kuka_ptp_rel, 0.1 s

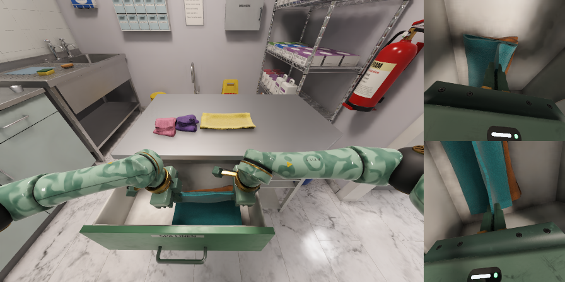R joints 97 33 -98 117 -139 87 -29, 482 -79 757, 18 14 -97, 98 0 18, 3. L joints 78 43 -78 121 92 -93 11, 476 115 756, 16 -24 -96, 99 0 16, 3. Torso joints 182. Base. Head 0 40. Camera 225 0 1223, 77 0 -64, 0 -100 0

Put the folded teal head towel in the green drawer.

R: PTP_REL {A1 -0.36, A2 -0.06, A3 0.05, A4 -0.39, A5 0.87, A6 -0.05, A7 -0.45}
R: GRIP(1.2)
L: PTP_REL {A1 -0.14, A2 -0.08, A3 -0.19, A4 -0.37, A5 0.75, A6 0.01, A7 -0.05}
L: GRIP(1.8)
